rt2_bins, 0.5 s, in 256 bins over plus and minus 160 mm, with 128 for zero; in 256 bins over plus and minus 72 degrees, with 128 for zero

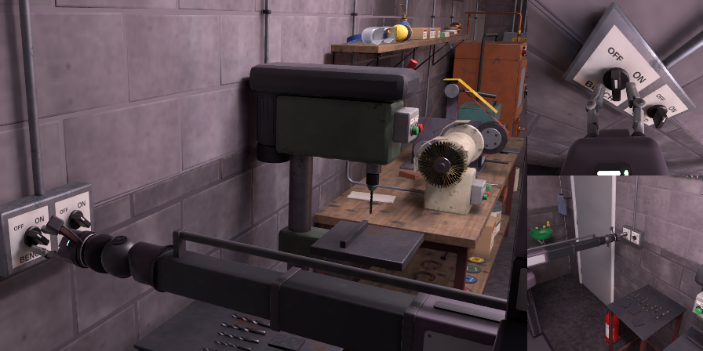R 90 1067 1212, 0 100 -1, 69 1 72, 31. Camera -740 179 1641, 87 43 -25, 44 -90 1

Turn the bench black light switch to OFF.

0 128 66 128 128 127 128 0
